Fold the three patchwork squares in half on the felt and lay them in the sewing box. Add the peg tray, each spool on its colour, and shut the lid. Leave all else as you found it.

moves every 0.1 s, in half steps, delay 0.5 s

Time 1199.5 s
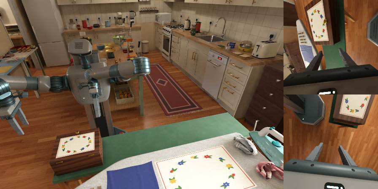C532 R332657407501600500529500404069e258600448 L429665440513584447479555581071e501589459

L545490519508500502500
L526492512
L513496506503498501500
hold
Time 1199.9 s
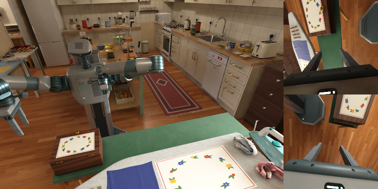C532 R332657407501600500529500404079e258600448 L444660447510590457478544587078e522593473

hold
hold
hold
hold
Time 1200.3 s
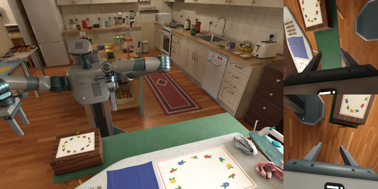C532 R332657407501600500529500404079e258600448 L453659450509592463477538589078e531596482

hold
hold
hold
hold
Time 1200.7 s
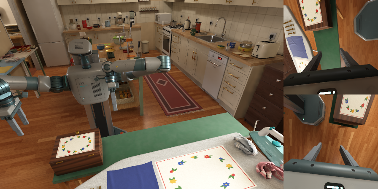C532 R332657407501600500529500404079e258600448 L453659450509593463477538590078e531596482

hold
hold
hold
hold
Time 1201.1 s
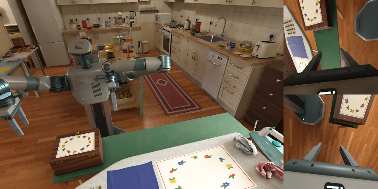C532 R332657407501600500529500404079e258600448 L453659450509593463477538590078e531596482

hold
hold
hold
hold
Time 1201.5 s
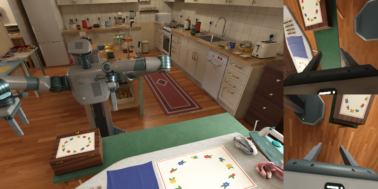C532 R332657407501600500529500404079e258600448 L453659450509593463477538590078e531596482

done
